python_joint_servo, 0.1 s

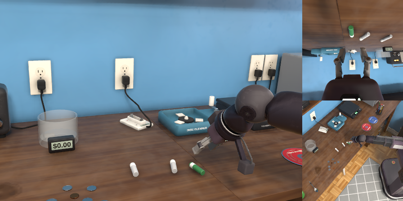R joints -76 45 94 -18 -53 29, 281 702 75, 39 53 -75, -80 60 0, 36. Torso joints 476. Camera -404 565 394, 89 36 -29, 39 -92 4
arm.servo_j([-1.320, 0.045, 0.094, -0.320, -0.919, 0.506])
arm.gripper.move(0.036)
torso.move(0.476)

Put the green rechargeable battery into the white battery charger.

arm.servo_j([-1.320, 0.046, 0.095, -0.321, -0.927, 0.503])
arm.gripper.move(0.033)
